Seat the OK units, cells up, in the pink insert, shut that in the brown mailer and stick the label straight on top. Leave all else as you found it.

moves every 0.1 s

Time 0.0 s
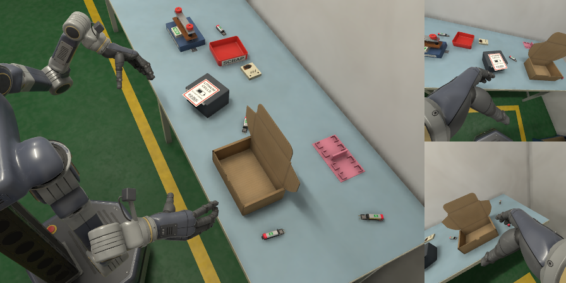C555 R488708349527556578596492472096t515488623i521606624m504606625r487607622l472604602e426755330 L438715460531567433421479442096t515512623i521394624m504394625r487393622l472396602e357739486

R499499500 L499499500
Lm500502500
Li498500500m500519499r500511501l500502501
Li496500500m500544485r500542494l502524507
Li495500500m502554462r502563467l506554496
Lm502539457r503549448l507560467
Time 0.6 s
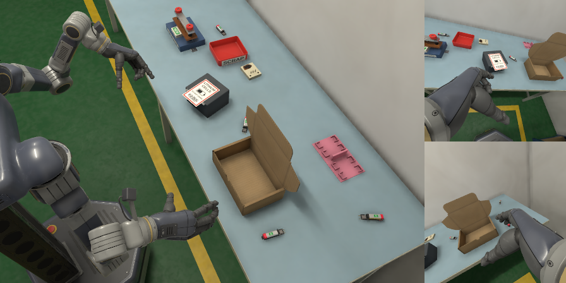C555 R488708349527556578596492472096t515488623i521606624m504606625r487607622l472604602e426755330 L438714460531567433421479442075t515512623i516395624m505449597r489452600l476440604e357739486

Li498500500m502515471l504536455
Lm501504488l501509467
Lm500501494l500499488
Lm500500496r500499495l501500495
Rm500498500 Ll501499496
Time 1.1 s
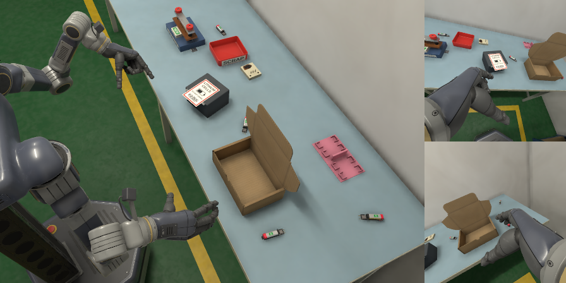C555 R488708349527556578596492472096t515488623i521606624m504606625r487607622l472604602e426755330 L438714460531567433421479442072t515512623i515394624m506456575r490460568l479462561e357739486

Ri498500500m500481499r500489501l500498501 Lr500500498l501500498
Ri496500500m500456485r500458494l502476507 Lr500500499l500499499
Ri495500500m502446462r502437467l506446496
Rm502461457r503452448l507440467
Ri498500500m502484471l505464455
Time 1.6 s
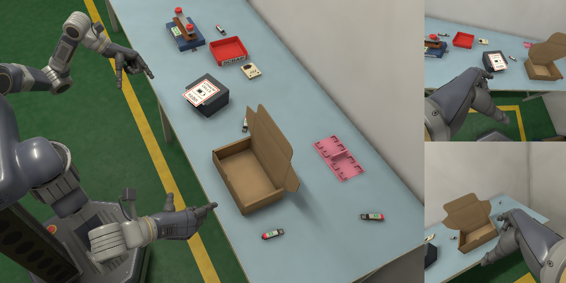C555 R488708349527556578596492472073t515488623i516604624m506547590r489542589l477547595e426755330 L438714460531567433421479442072t515512623i515394624m506456575r490460566l479461560e357739486

Rl501491467
Rm500499494l500501485
Rm500500495r500500498l500501496
R499497500r500500496l500501497 L499498500
R499491500r500500498e500492501 L499492500e500492500
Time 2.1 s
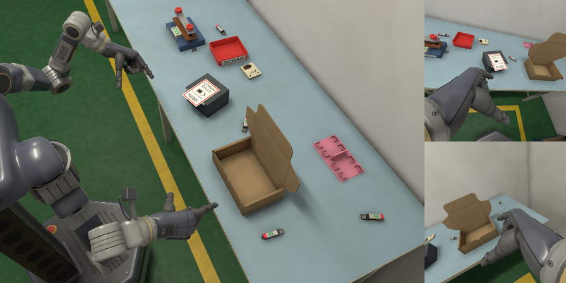C555 R488708349527556578596492472072t515488623i515606624m506543574r490540569l479539561e426755330 L438714460531567433421479442072t515512623i515394624m506456575r490460566l479461560e357739486

R498484499r500500498e498484502 L499483499e499484499
R498477499e500478500 L498476499e500478500
R498472500e504476496 L498473500e502475502
R499474500e504476497 L499474500e502476502
R499477500e501478499 L499478500e501478501
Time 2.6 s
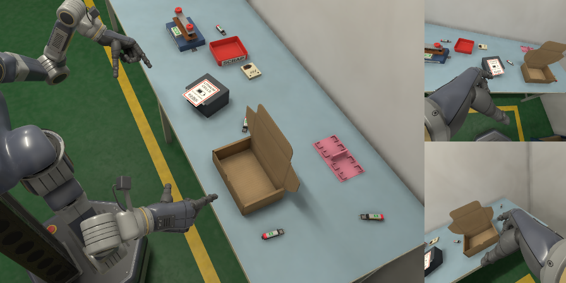C555 R488695349527556578596492472072t515488623i515606624m506543574r490540567l478539559e428743329 L438701460531567433421479442072t515512623i515394624m506456575r490460566l479461560e357727487

R499479500e500480500 L499479500e500480500
R499479500e500480500 L499479500e500480500
R499480500e499480501 L498480500e499481499
R499482500e497482504 L498483500e498482498
R498488500e494487507 L499489500e496487496
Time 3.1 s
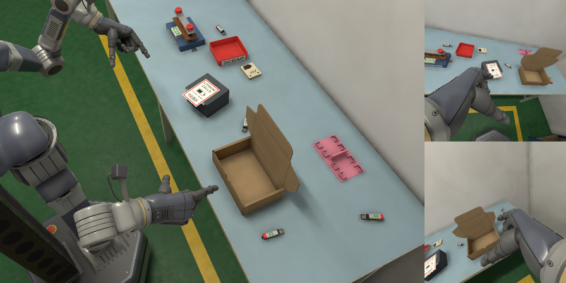C555 R488684349527556578596492472072t515488623i515606624m506543574r490540567l478539559e427732329 L438691460531567433421479442072t515512623i515394624m506456575r490460566l479461560e357716487

hold
hold
hold
hold
R499499499
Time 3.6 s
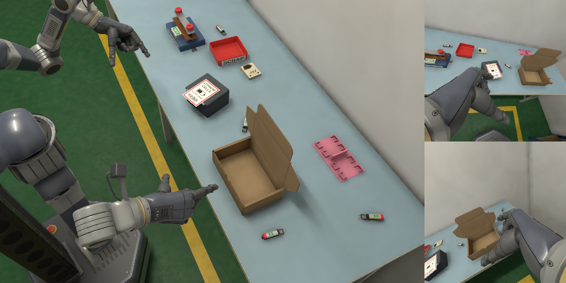C555 R488684349527556578596492472072t515488623i515606624m506543574r490540567l478539559e426731330 L438690460531567433421479442072t515512623i515394624m506456575r490460566l479461560e356715486

B502498498
B508491489
B517479475
B525468462
B532460454
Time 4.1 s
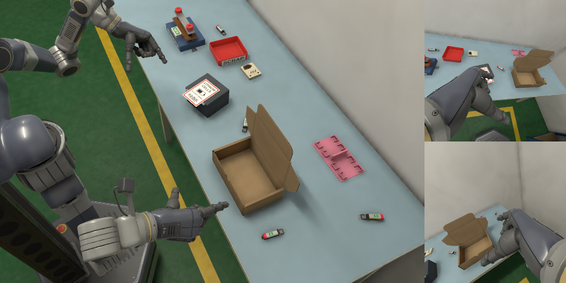C555 R494683339533556576594491466072t515488623i515606624m506543574r490540567l478539559e432731324 L451690453527567431417479448072t515512623i515394624m506456575r490460566l479461560e374715484

B535455449
L500499499 B535455449
B531460453
B524469462
B516479475
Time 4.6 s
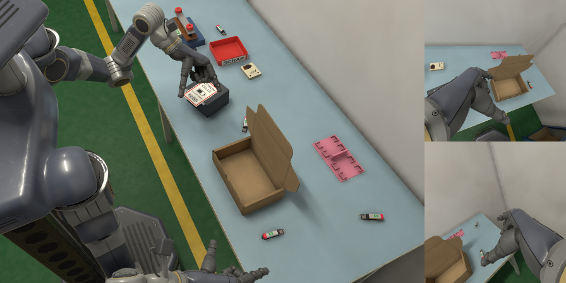C555 R514685305546556569586493449072t515488623i515606624m506543574r490540567l478539559e448731304 L494691425512568427409478464072t515512623i515394624m506456575r490460566l479461560e419715472

B507491489
hold
hold
hold
hold
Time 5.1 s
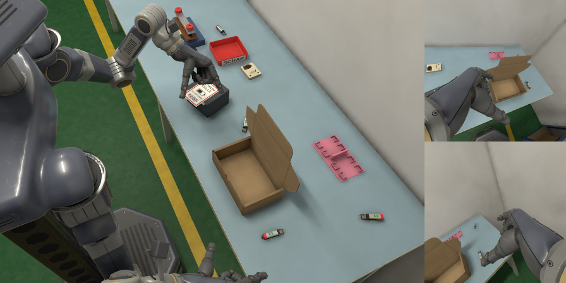C555 R513684304547556568585492448072t515488623i515606624m506543574r490540567l478539559e449731302 L494690424512567427409479465072t515512623i515394624m506456575r490460566l479461560e423715470

hold
hold
hold
hold
hold
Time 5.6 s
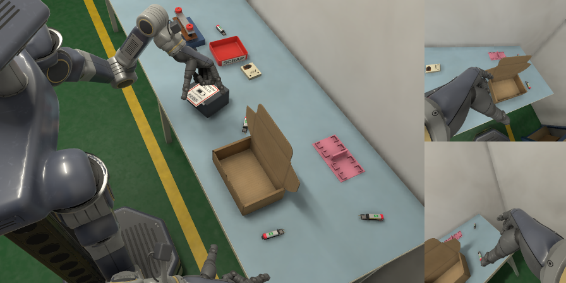C555 R514684304547556568585492448072t515488623i515606624m506543574r490540567l478539559e449731302 L495690424512567427409479465072t515512623i515394624m506456575r490460566l479461560e423715470

R500502502497497498500t500503501i500497501 Lt500497501i500503501
R503506505495494496500t500511502i500489502 Lt500489502i500511502
R504509508492491494500t500511501i500489501 Lt500489501i500511501
R504510509490489492500t500512500i500487500 Lt500488500i500513500
R505511510489488492500t500509500i500489500 Lt500491500i500511500
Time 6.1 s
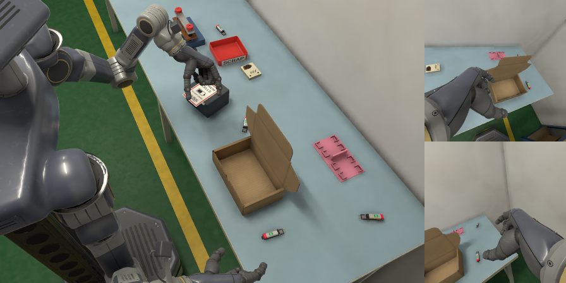C555 R516689307543561567590477463049t515502625i515590625m506543574r490540567l478539559e448733306 L495690424512567427409479465049t515498625i515410625m506456575r490460566l479461560e423715470

R505512511488488492500t500511500i500488500 Lt500489500i500512500
R505512510488488491500t500512500i500488500 Lt500488500i500512500
R505512510488488491500t500510500i500489500 Lt500490500i500511500
R505512511489488491500t500510500i500495500 Lt500490500i500505500
R505511511489487491500t500498500 Lt500502500
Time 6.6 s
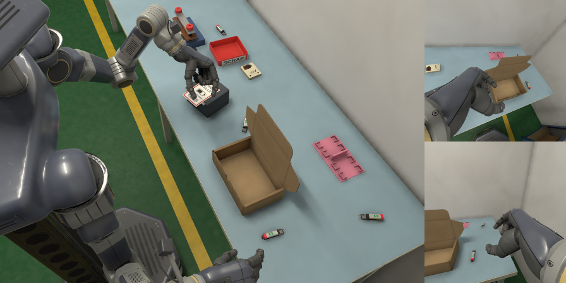C555 R519696313538569562590457492026t515518625i515575626m506543574r490540567l478539559e445735313 L495690424512567427409479465026t515482625i515425626m506456575r490460566l479461560e423715470

R505512510488487492500t501509498i501487497m500500499r500501498l501500499 Lt500491498i501513497m500500498r500499499l500500499
R505512510488488492500t500502500i500498500m500500501r500500499l501500500 Lt500498500i500502500m500500499r500499500l500501500
R505512510488488491500t500511499i500492499m500501500r500500499 Lt500489499i500508499l500500499
R505512511488488491500t499500500i499505501m500500501r500500501l500500501 Lt500500501i499495501m500500501r500500501l500500501
R505512511489488491500 Lt500501500
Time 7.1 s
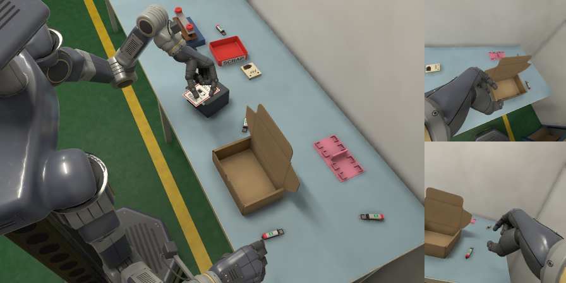C555 R523703318536576554580445524018t515523624i515570625m506543574r490540566l479539560e445736315 L495690424512567427409479465018t515477624i515430625m506456574r490459566l479461560e423715470

R505512511489488492500
R505512510488488492500
R505512510488487491500 Lt500501500
R504512511488487491500
R504512511489488492500
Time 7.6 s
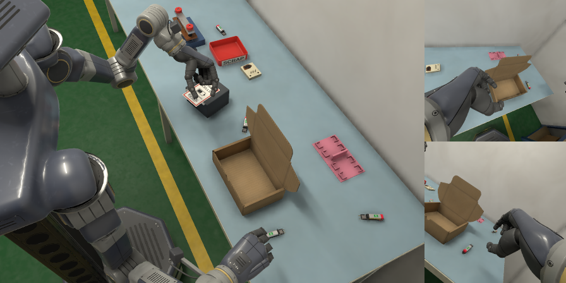C555 R526710324537581545562442553022t515521624i515573625m506543575r490540566l479539560e446736314 L495690424512567427409479465022t515479624i515428625m506456574r490460566l478461560e423715470

R504512510489488492500
R505512510488488491500
R505512511488488491500
R504512511488487492500
R504512511488487492500
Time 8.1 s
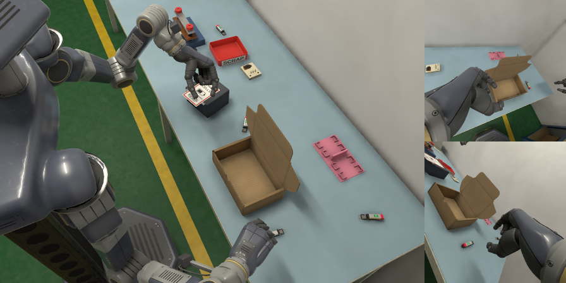C555 R529717329540584536537449578022t515521624i515573625m506543575r490540566l479539560e448735313 L495690424512567427409479465022t515479624i515428625m506456574r490460566l478461560e423715470

R505512510489488491500e502498494
R505512510489488491500
R504512510489488491500
R504512511488488492500
R504513511488488492500
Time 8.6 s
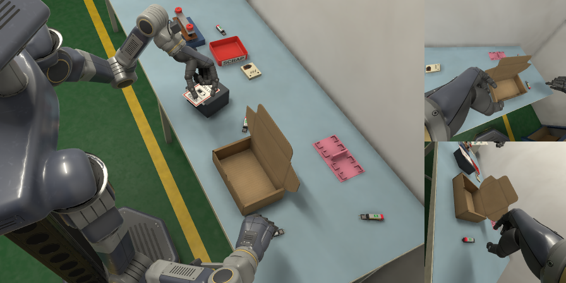C555 R532724334546584528513462592022t515521624i515573625m506543575r490540566l479539560e450734311 L495690424512567427409479465022t515479624i515428625m506456574r490460566l478461560e423715470

R504513511489487491500
R504512510489488491500
R504512510488488492500
R504513510488488492500
R505516511488487491500
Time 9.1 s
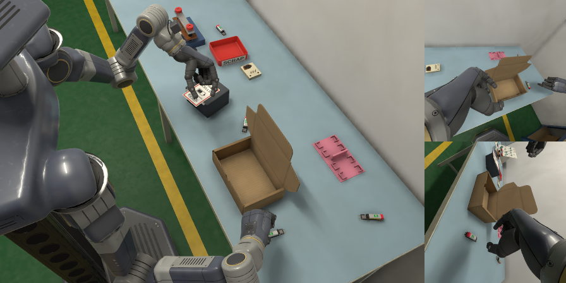C555 R536732340554582521483486598022t515521624i515573625m506543575r490540566l479539560e453733310 L495690424512567427409479465022t515479624i515428625m506456574r490460566l478461560e423715470

R505520511489488492500
R505527509491491494500
R505532506494493495500
R503530503
R502524502499499499500
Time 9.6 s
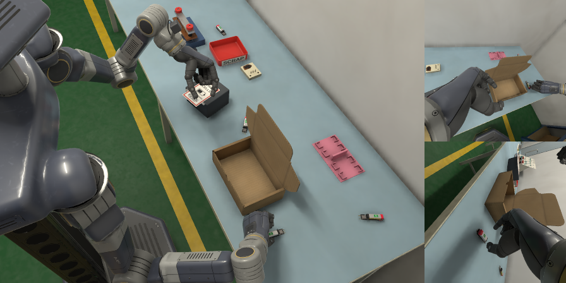C555 R539747344559579519470500595022t515521624i515573625m506543575r490540566l479539560e451734312 L495690424512567427409479465022t515479624i515428625m506456574r490460566l478461560e423715470

R500514501
R500506500
hold
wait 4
R498499500 L498499500
hold
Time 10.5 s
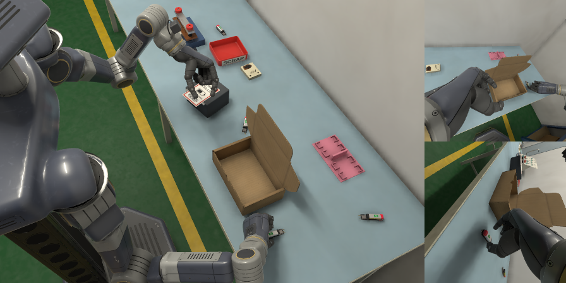C555 R539750344559579519470500595022t515521624i515573625m506543575r490540566l479539560e450735313 L495690424512567427409479465022t515479624i515428625m506456574r490460566l478461560e423715470

R498499500
hold
hold
R503505502t500504500i500496500
R507511505
R508513505t500504500i500495500
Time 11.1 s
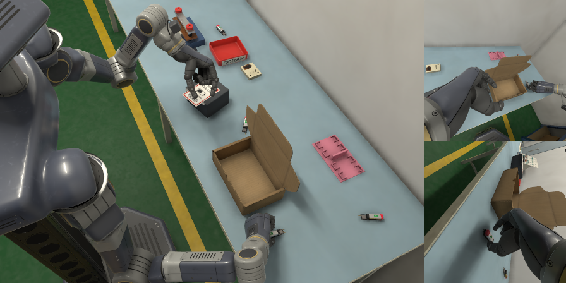C555 R541753345558579519470500595017t515524624i515569625m506543574r490540566l479539560e451735314 L495690424512567427409479465022t515479624i515428625m506456574r490460566l478461560e423715470

R507511503t500503500i500495500
R504505502t500503500i500495500
R501501501t500503500i500495500
Rt500503500i500495500
Rt500503500i500495500
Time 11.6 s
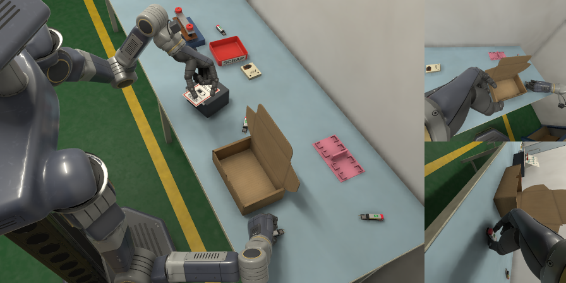C555 R543756346559579519470500595009t515529624i515562626m506543574r490540566l479539560e452734313 L495690424512567427409479465022t515479624i515428625m506456574r490460566l478461560e423715470

Rt500503500i500495500
Rt500503500i501495500
Rt500504500i501495500
R498496500t500501500i500498499
R497483499t500504499i500494498m500500499r500500499l500500499
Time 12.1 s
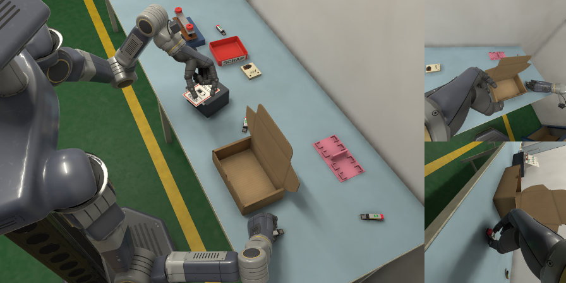C555 R543755346558579519470500595005t515531624i516558626m506543575r490540566l479539560e452734313 L495690424512567427409479465022t515479624i515428625m506456574r490460566l478461560e423715470

R496469498t501509497i502491496m500500497r500500497l500500497
R494465498t500508498i501493498e509495489
R494470499t500504499i500497499m500500497r500500497l501500497
R496483499m500500497r500500497
Ri501496499m500500497r500500497l500501498
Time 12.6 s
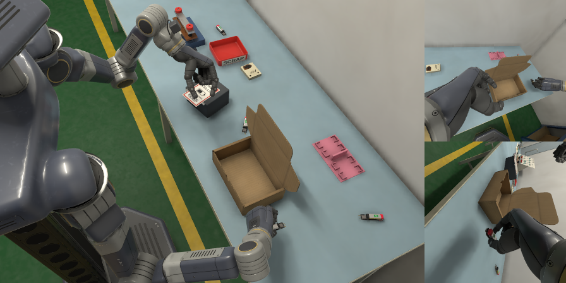C555 R541741345559579519470500595004t515531624i516557625m506543570r490540562l479539556e455733310 L495690424512567427409479465022t515479624i515428625m506456574r490460566l478461560e423715470

R499499501t501504499m500500497r500501498
hold
hold
B506498500
B515496500
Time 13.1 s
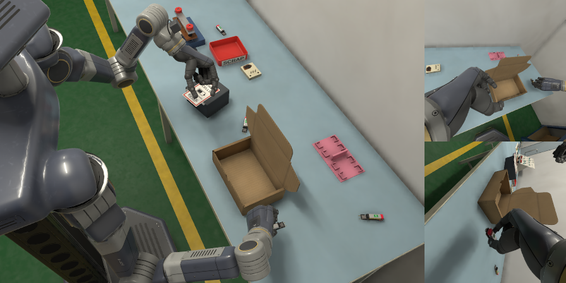C555 R542740345559579519470500595004t515531624i516557626m506544568r491541560l479540555e456733310 L495690424512567427409479465022t515479624i515428625m506456574r490460566l478461560e424715471

B526493500
B536490500
B544487501
B549485501
B552485500
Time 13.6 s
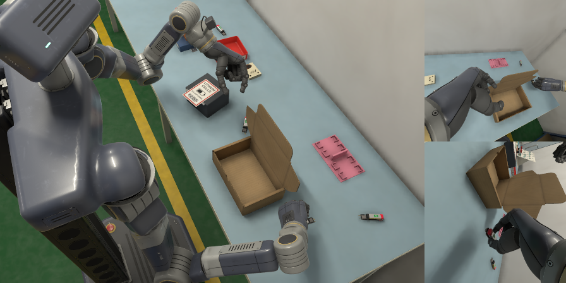C555 R563741349559579519469500595004t515531624i516557626m506544568r491541560l479540555e477733313 L516690427512567427409479465022t515479624i515428625m506456574r490460566l478461560e445715474

B553485500
B552485500
B549486501
B543488500
B535490500
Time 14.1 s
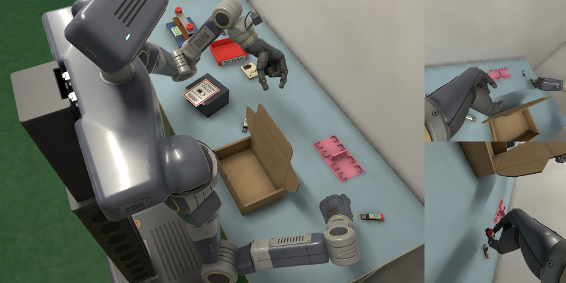C555 R591741353558579519469500595004t515531624i516557626m506544568r491541560l479540555e505733318 L545690432512567427409478465022t515479624i515428625m506456574r490460566l478461560e473715478

B525493500
B515496500
hold
hold
R498499500
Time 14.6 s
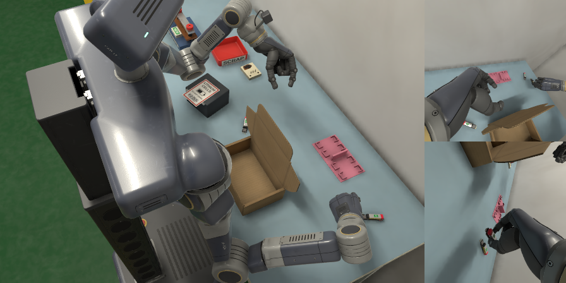C555 R598741354559579519470500595004t515531624i516557626m506544568r491541560l479540555e512733319 L551690433512567427409479465022t515479624i515428625m506456574r490459566l478461560e480715479

hold
hold
hold
hold
hold
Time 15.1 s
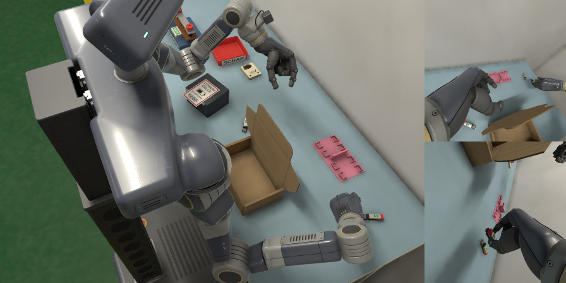C555 R598741354559579519469500595004t515531624i516557626m506544568r491541560l479540555e512733319 L552690433512567427409479465022t515479624i515428625m506456574r490459566l478461560e480715479

hold
hold
R502498516503499502500
R505497533505498505500
R507497545507497507500
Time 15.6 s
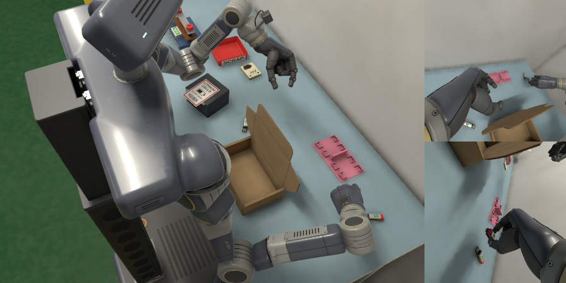C555 R600740364554581524468494594004t515531624i516557626m506544568r491541560l479540555e515732319 L552690433512567427409479465022t515479624i515428625m506456574r490459566l478461560e480715479

R508496550509497508500
R508495552509497508500t501505499i500495498r499501499l500500499
R508495552509497508500t502506499i501494498m500501499r499501498
R508496552509497508500t502507498i501493498m500501498l500501498
R508499550509497507500t501509497i501493497m500500497r500501498
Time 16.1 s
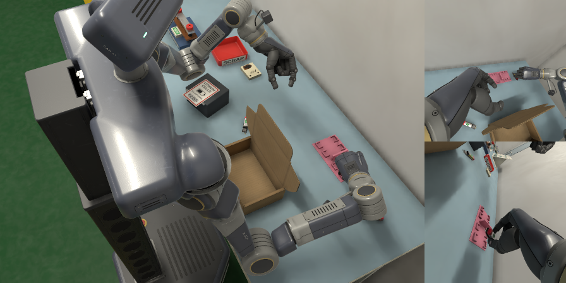C555 R604739393539583540465473590004t517532624i516557625m506545566r490542559l478541553e528727323 L552690433512567427409479465022t515479624i515428625m506456574r490459566l478461560e480715479

R508508540507498505500i501491497m500500497r500501498l500501498
R507518528505499503500t501510497i502490496r500501498
R505522516m500501498
R503520507t500508498i501492497
R501513502t500507498i500493498
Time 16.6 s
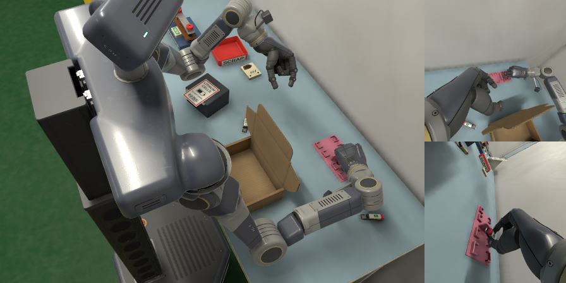C555 R607749404534582546465466587004t516532624i516557625m506545563r490543556l478542551e533726329 L552690433512567427409479465022t515479624i515428625m506456574r490459566l478461560e480715479

R500506500t500503499i500497499m500500501
R499502500m500499502r500499501l501499501
R499500500m500499503r500499502l501499502
hold
hold
R498501502
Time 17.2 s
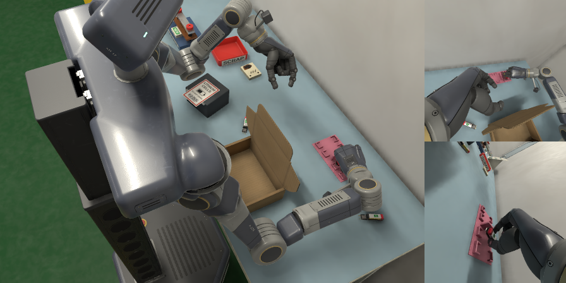C555 R607750404535582546465466587004t516531624i516557625m506544566r490542558l478541553e533726329 L552690433512567427409479465022t515479624i515428625m506456574r490459566l478461560e480715479

R497504505
R498507504
R499508502
R501504501e504497498
R503501501
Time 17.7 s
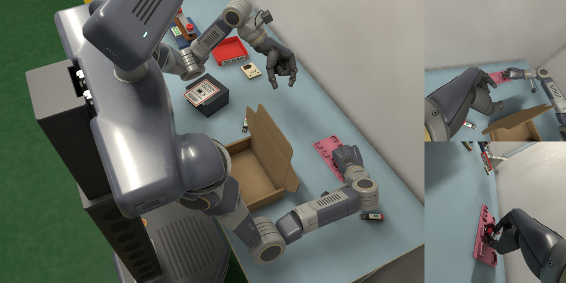C555 R607753406535582546465466587004t516531624i516557625m506544566r490542559l478541553e533726330 L552690433512567427409479465022t515479624i515428625m506456574r490459566l478461560e480715479

R504500500501500499500
R502501500502500496500
R499503499504500492500
R497504499505500490500
R497503499503500493500
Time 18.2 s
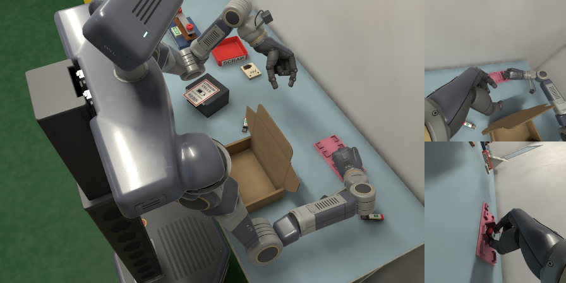C555 R609754406541577549462466586004t516532624i516558625m506544566r490542559l478541553e530728330 L552690433512567427409479465022t515479624i515428625m506456574r490459566l478461560e480715479

R498502499501500497500t501505499i501494498
Rt501506499i501493498
Rt501507499i501492498m500500499r500501499l500500499
Rt501505499i501493498
Rt500501499i500498499r500500499
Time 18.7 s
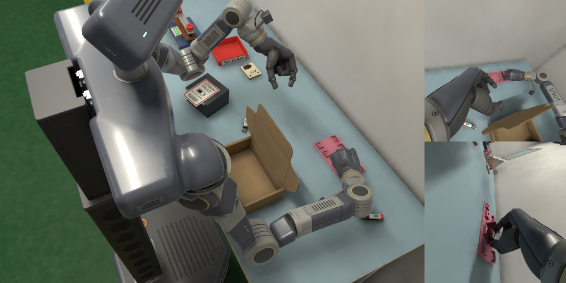C555 R608754406545574550460466585003t515533624i516558626m506544565r490543558l478541553e529728330 L552690433512567427409479465022t515479624i515428625m506456574r490459566l478461560e480715479

R499500500t500499500i500501500m500500501r500499501l500500501
R499499500t500497500i500502500
R499496500t501497500i500502500
R497485498
R495472495i499503500
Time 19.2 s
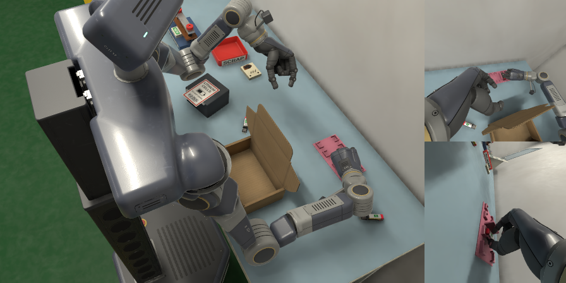C555 R608752406544574550460466585007t515530623i516560625m507544566r490542559l478541553e529728330 L552690433512567427409479465022t515479624i515428625m506456574r490459566l478461560e480715479

R495469495t500500501i499504500m500499503r500500502l500500502
R496472498m500498504r500498503
R498482499m500499504r500498504l501498503
R499491499i500501500m500499503l501498503
Rt500499500i500501500m500500502r500500502l501499503
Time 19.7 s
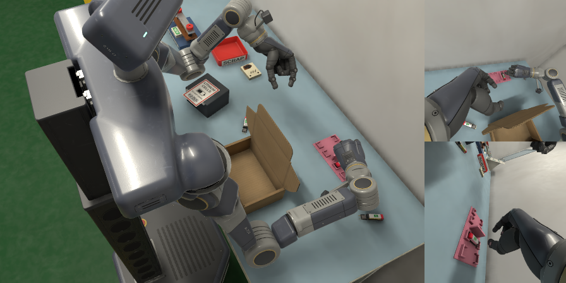C555 R607740404544574550461466585009t515529624i515564625m507542571r490539563l479539557e529728328 L552690433512567427409479465022t515479624i515428625m506456574r490459566l478461560e480715479

Rm500500502r500500502
Rl500500502
Rm500501502r500500502
Rr500501501 L498500502
L495504515504500501500
L491508529507500502500
